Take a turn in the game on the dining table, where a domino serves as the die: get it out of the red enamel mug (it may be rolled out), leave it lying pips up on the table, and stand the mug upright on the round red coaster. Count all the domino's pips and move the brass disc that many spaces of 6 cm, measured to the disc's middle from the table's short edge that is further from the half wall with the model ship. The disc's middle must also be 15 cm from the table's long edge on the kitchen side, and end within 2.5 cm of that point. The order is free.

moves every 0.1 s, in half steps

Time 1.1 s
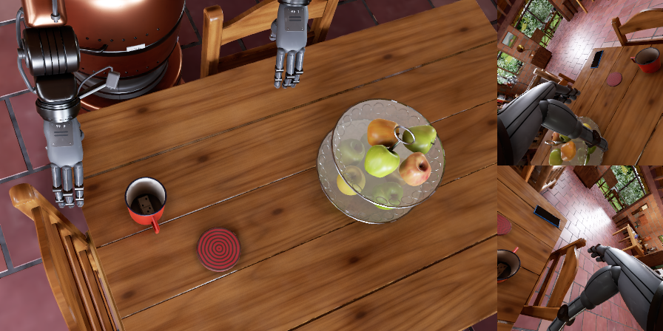C567 R463726335500600500512500401080t513469590i518609591m504610592r489609589e440646427 L547709387500600500487500599081t513510603i518411604m503411605r489410602e532634481

R501506503498502493500
R502514505499506487500t500504504i500494504m500495504r500496504
R503522510499508480500m500497503r500496503
R503532510497510475500t500502502m500498502
R502540512495512468500t500502502
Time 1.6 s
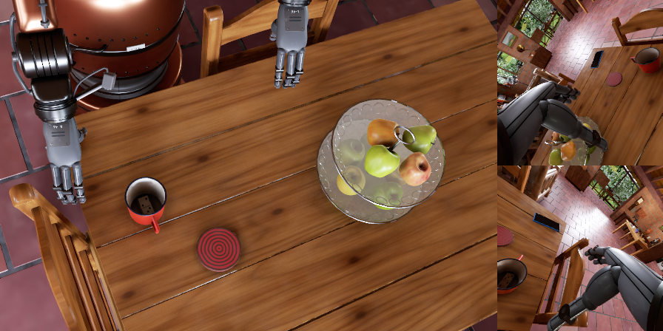C567 R464732337516599497505496400080t513475595i518602596m503603597r489603594e436646426 L547709387499600500487500599081t513510603i518411604m503411605r489410602e532634481

R504544512496514466500t500501500m500498501
R503544514497514464500t500506503i500496503m500497501
R505548515495514464500t500501500i500501500m500499500
R503548514494514465500t500506503i500498501m500498500
R504548512496512466500t500499499i500502499m500502499
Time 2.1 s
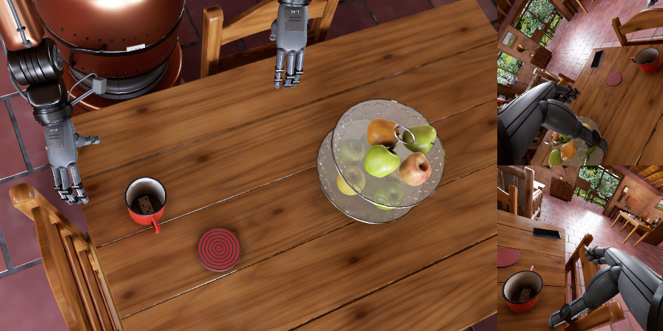C567 R466744341546588489491493401080t513479597i518600597m503600598r489602594e422649417 L547709387499600500487500599081t513510603i518411604m503411605r489410602e532634481

R506550513496512466500
R506552513495514464500
R505554515495514464500
R505556515497514464500
R507556516496512466500t500499500
